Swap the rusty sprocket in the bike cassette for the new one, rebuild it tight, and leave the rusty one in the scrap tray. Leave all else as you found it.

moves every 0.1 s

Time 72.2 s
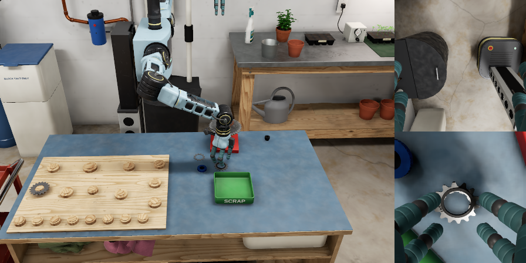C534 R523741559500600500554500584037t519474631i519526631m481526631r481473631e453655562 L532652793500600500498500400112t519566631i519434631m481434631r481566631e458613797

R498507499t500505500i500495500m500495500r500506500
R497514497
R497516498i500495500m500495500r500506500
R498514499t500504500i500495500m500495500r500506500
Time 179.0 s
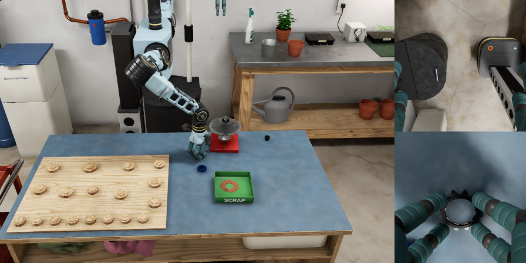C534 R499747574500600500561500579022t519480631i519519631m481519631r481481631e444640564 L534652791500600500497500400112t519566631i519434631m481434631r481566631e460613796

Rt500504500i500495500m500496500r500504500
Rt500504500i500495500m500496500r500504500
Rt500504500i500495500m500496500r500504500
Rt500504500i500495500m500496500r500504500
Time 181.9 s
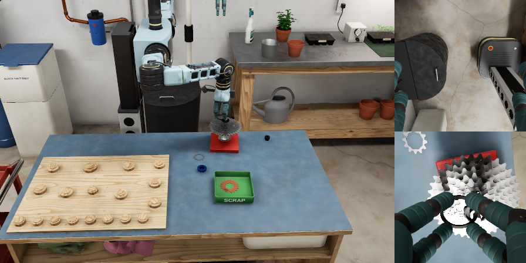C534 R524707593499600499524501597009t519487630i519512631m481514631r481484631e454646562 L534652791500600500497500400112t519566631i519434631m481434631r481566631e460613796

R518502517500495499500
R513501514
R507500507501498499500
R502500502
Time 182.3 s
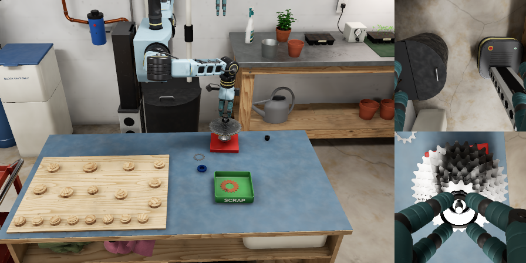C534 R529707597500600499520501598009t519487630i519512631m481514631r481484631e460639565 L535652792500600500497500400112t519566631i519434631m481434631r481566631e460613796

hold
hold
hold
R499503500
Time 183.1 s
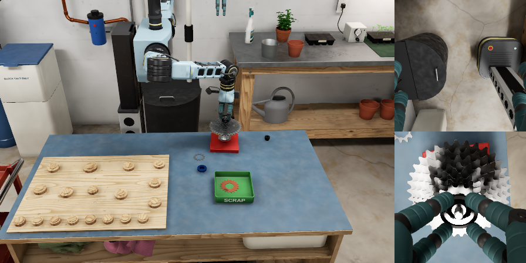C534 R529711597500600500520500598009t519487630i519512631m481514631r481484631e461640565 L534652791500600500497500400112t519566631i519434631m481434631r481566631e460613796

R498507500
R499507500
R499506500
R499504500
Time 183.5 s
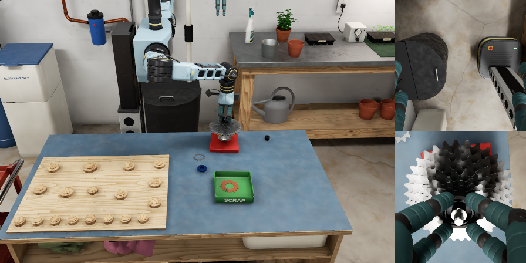C534 R529713597500600500520500598009t519487630i519512631m481514631r481484631e461640565 L534652791500600500497500400112t519566631i519434631m481434631r481566631e460613796

hold
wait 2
Rr500509497
Rt499498500i500499499m500498498r500503498
Rt499489501i500510501m500509500r500493500
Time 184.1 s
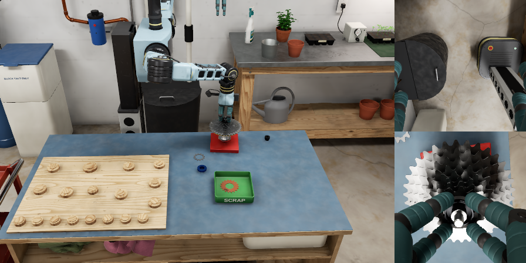C534 R529713597500600500520500598010t519486630i519512631m481514631r481484631e461640565 L534652791500600500497500400112t519566631i519434631m481434631r481566631e460613796

Rt499483501i500518501m500516500r500486500
Rm500516500r500486500
Ri500511500m500510500
hold
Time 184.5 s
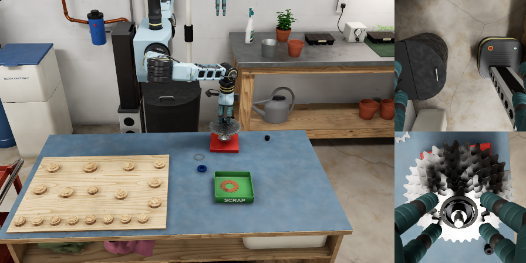C534 R529713597500600500520500598042t518470631i519529632m481529631r481471631e461640565 L534652791500600500497500400112t519566631i519434631m481434631r481566631e460613796

hold
R499499499
R499492499
R497484498
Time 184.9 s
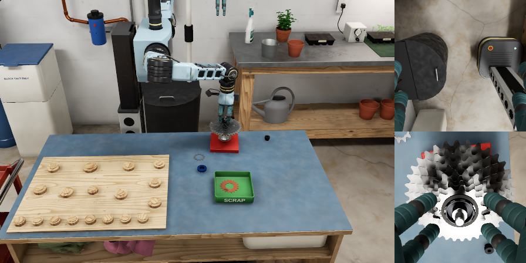C534 R529712597500600500520500598045t518469631i519531631m481531631r481469631e461640565 L534652791500600500497500400112t519566631i519434631m481434631r481566631e460613796

R489478492500502500500
R480477485500504500500e473515493
R470486478500506500500e463496499
R463497472500508500500
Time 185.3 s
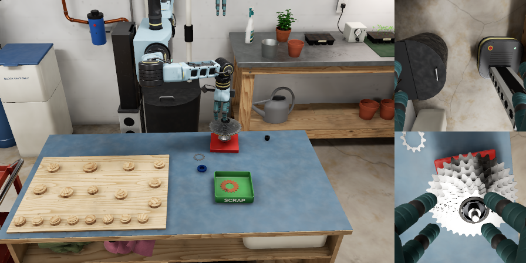C534 R522706592501600500525500597045t518469631i519531631m481531631r481469631e453643563 L534652791500600500497500400112t519566631i519434631m481434631r481566631e460613796

R457509467500510501500
R455519465500512501500
R456528466500512501500
R460536468500512500500
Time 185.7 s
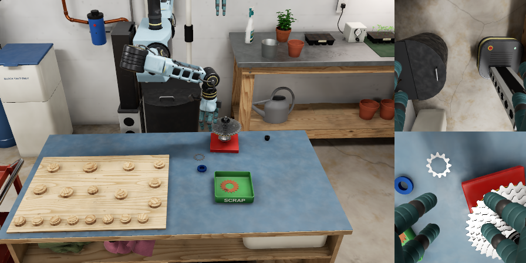C534 R507713581500600500537500593045t518469631i519531631m481531631r481469631e438631569 L534652791500600500497500400112t519566631i519434631m481434631r481566631e460613796

R467544474500512500500
R474551480499512500500
R483554488499512501500
R491554494499511501500
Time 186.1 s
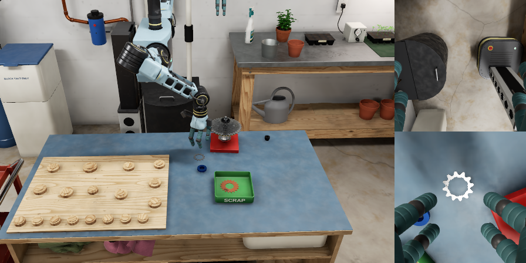C534 R499731574500600500550500587045t518469631i519531631m481531631r481469631e437630570 L534652791500600500497500400112t519566631i519434631m481434631r481566631e460613796

R496545498500509500500
R498533499500506500500
R498518500
R499508501
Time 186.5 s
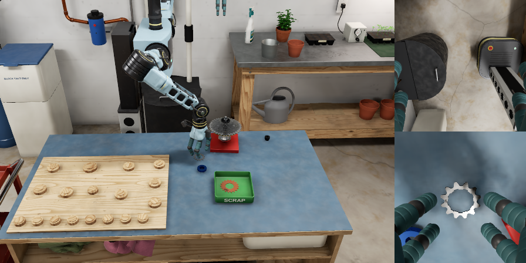C534 R499742573500600501556500583045t518469631i519531631m481531631r481469631e442636566 L534652791500600500497500400112t519566631i519434631m481434631r481566631e460613796

R499502501
hold
hold
R499507501499502500500t500509500i500491500m500492500r500508500
R498515501t500512500i500488500m500488500r500512500
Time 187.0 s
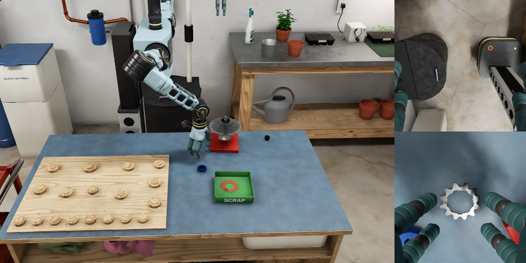C534 R499742574500600500556500583041t518471631i519529631m481529631r481471631e442637566 L534652791500600500497500400112t519566631i519434631m481434631r481566631e460613796

R498517501500502499500t500502499i500497499m500497500r500502500
R499514500t500505499i500492498m500492499r500508499
R499508500t500502500i500498500m500498500r500501500
Rt500506499i500493498m500493498r500507498
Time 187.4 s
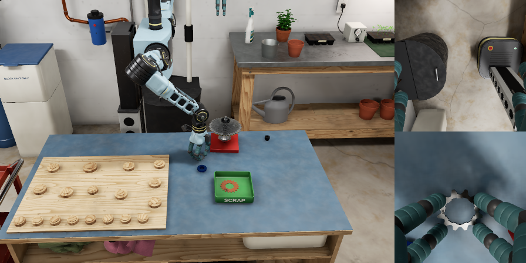C534 R499748574500600500558500582024t518480631i519520630m481520631r481479631e444640564 L534652791500600500497500400112t519566631i519434631m481434631r481566631e460613796

Rt500502500i500499500m500499500r500502500
Rt500503499i500496499m500496499r500504499
Rt500504499i500494499m500493499r500505499
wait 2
R499499500m500494498
hold
R499497500
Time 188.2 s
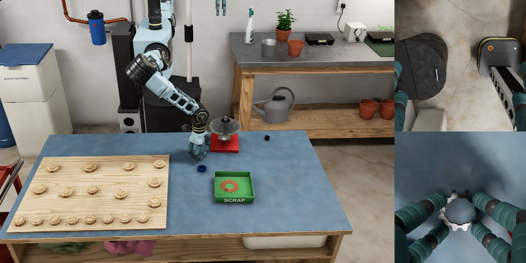C534 R499748574500600500558500582024t519480631i519520631m481520631r481480630e444640564 L534652791500600500497500400112t519566631i519434631m481434631r481566631e460613796

R499495500
R499493500
R499491500
R499489500
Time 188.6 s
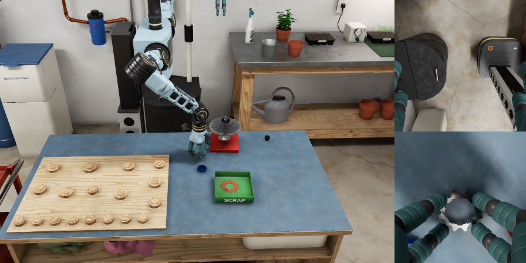C534 R499746574501600500558500582024t519480631i519520631m481520631r481480630e443638565 L534652791500600500497500400112t519566631i519434631m481434631r481566631e460613796

R499488500
R499488500
R499489500
R499492500
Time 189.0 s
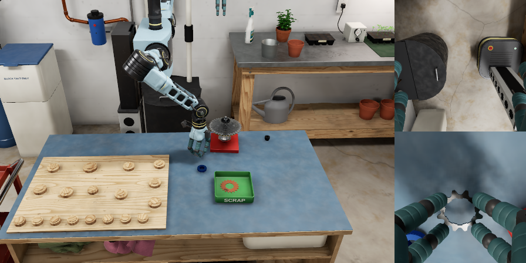C534 R499742574500600500558500582024t519480631i519520631m481520631r481480630e442636566 L534652791500600500497500400112t519566631i519434631m481434631r481566631e460613796

hold
hold
hold
hold
R499494500500499500500
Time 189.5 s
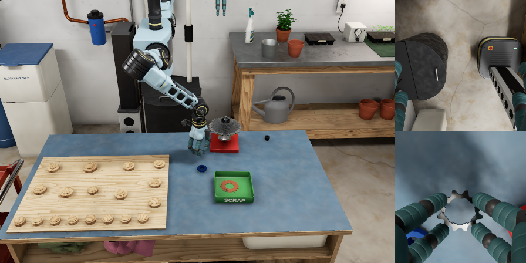C534 R499741574500600500558500582024t519480631i519520631m481520631r481480630e442635566 L534652791500600500497500400112t519566631i519434631m481434631r481566631e460613796

R499487501500497500500
R499474501500494500500
R500464502500490500500
R503455503500488500500
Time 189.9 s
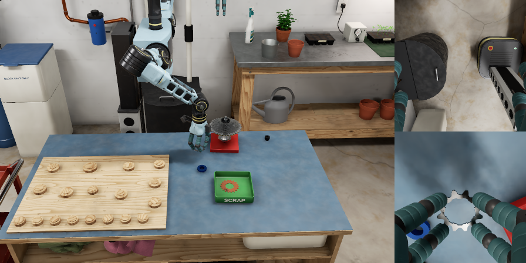C534 R499734574500600500553500585024t519480631i519520631m481520631r481480630e439631569 L534652791500600500497500400112t519566631i519434631m481434631r481566631e460613796

R508451507500486500500
R515451513500486500500
R522455518500485500500
R529461523500485500500
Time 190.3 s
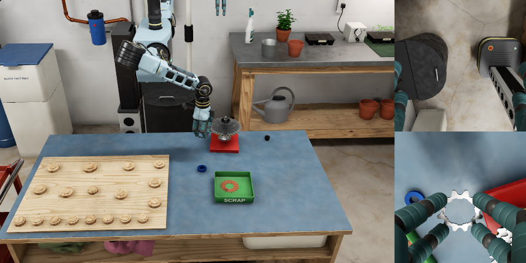C534 R503717578501600500538500593024t519480631i519520631m481520631r481480630e435629571 L534652791500600500497500400112t519566631i519434631m481434631r481566631e460613796

R534468527500485500500
R537476530500486500500
R539482531501486500500
R535490528501488500500e540543483
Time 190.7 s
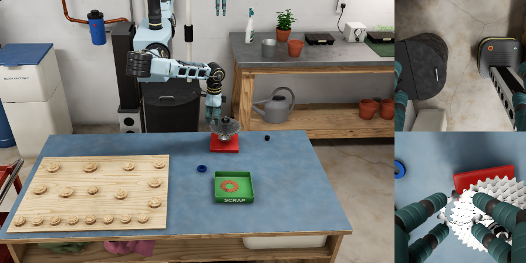C534 R516708587500600499521501598024t519480631i519520631m481520631r481480630e444637565 L534652791500600500497500400112t519566631i519434631m481434631r481566631e460613796

R529495524501490500500e537550486
R522499518500493499500e530535493
R519500515500494499500e526508500
R516501513500495499500
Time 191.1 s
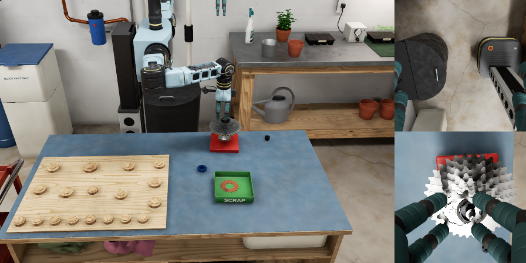C534 R525707594500600499511501599024t519480631i519520631m481520631r481480630e456648562 L534652791500600500497500400112t519566631i519434631m481434631r481566631e460613796

R513501512501495499500
R508501509
hold
hold
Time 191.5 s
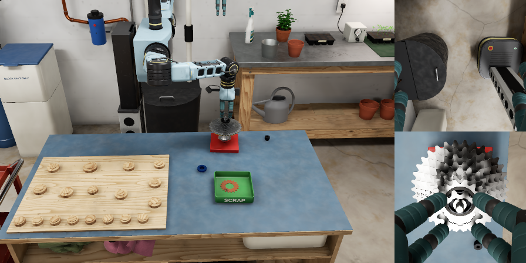C534 R529707597500600500506500600024t519480631i519520631m481520631r481480630e460643564 L534652791500600500497500400112t519566631i519434631m481434631r481566631e460613796

hold
hold
R498503499
R498507499
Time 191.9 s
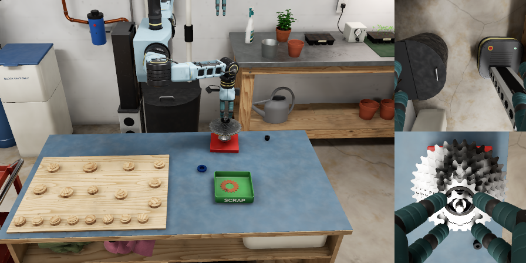C534 R529707597500600500506500600024t519480631i519520631m481520631r481480630e460643564 L534652791500600500497500400112t519566631i519434631m481434631r481566631e460613796

R498510499
R499511500
R499510500
R499508500
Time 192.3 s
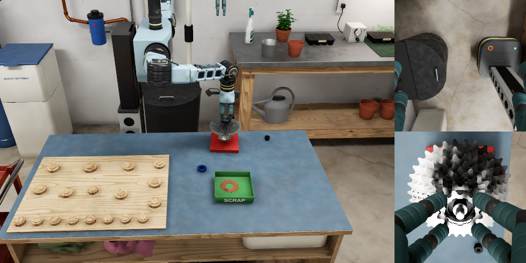C534 R529711597500600500506500600024t519480631i519520631m481520631r481480630e461644564 L534652791500600500497500400112t519566631i519434631m481434631r481566631e460613796

R499505500
R498504500
hold
hold
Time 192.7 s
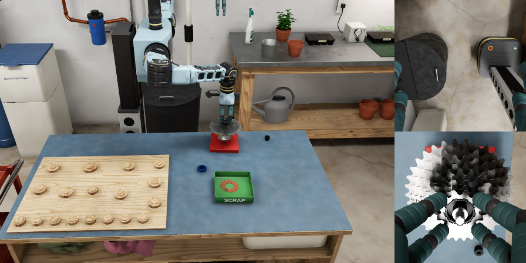C534 R529713597500600500506500600024t519480631i519520631m481520631r481480630e461644564 L534652791500600500497500400112t519566631i519434631m481434631r481566631e460613796

Rt500503499i500496498m500495498r500504499
Ri500496499m500496499
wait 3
Ri500496499
Rt500499500i500500499m500499499r500500499
Rt500493500i500506500m500506500r500494500
